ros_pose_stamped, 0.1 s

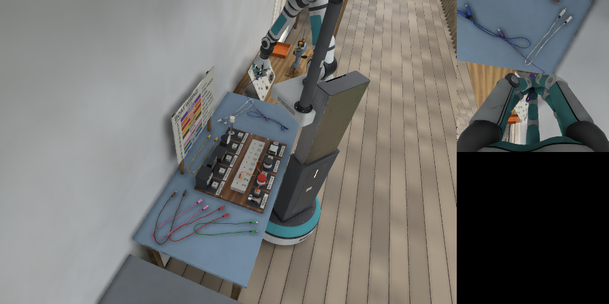R 459 86 1155, 19 4 -98, 98 2 20, 1, tips 0 -8 144, 8 -3 144, 4 7 144, -5 8 145, -9 -3 145. Base. Camera -788 1059 2196, 55 -35 -76, -49 -87 4
pose: {position: {x: 0.4594, y: 0.0858, z: 1.1549}, orientation: {x: 0.695, y: 0.712, z: 0.082, w: 0.057}}
gripper: {position: 0.0009}
thumb: {thumb_x: 0.0000, thumb_y: -0.0080, thumb_z: 0.1440}
index: {index_x: 0.0077, index_y: -0.0029, index_z: 0.1441}
middle: {middle_x: 0.0045, middle_y: 0.0069, middle_z: 0.1443}
ring: {ring_x: -0.0050, ring_y: 0.0075, ring_z: 0.1445}
little: {little_x: -0.0090, little_y: -0.0033, little_z: 0.1448}
base: {forward: 0.0000, left: 0.0000, turn_left: 0.000}

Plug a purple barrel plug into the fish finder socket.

pose: {position: {x: 0.4909, y: 0.0884, z: 1.2098}, orientation: {x: 0.706, y: 0.697, z: 0.102, w: 0.065}}
gripper: {position: 0.0232}
thumb: {thumb_x: 0.0000, thumb_y: 0.0125, thumb_z: 0.1285}
index: {index_x: -0.0218, index_y: 0.0071, index_z: 0.1181}
middle: {middle_x: -0.0140, middle_y: -0.0186, middle_z: 0.1173}
ring: {ring_x: 0.0135, ring_y: -0.0180, ring_z: 0.1175}
little: {little_x: 0.0215, little_y: 0.0072, little_z: 0.1178}
base: {forward: 0.0001, left: -0.0001, turn_left: 0.000}
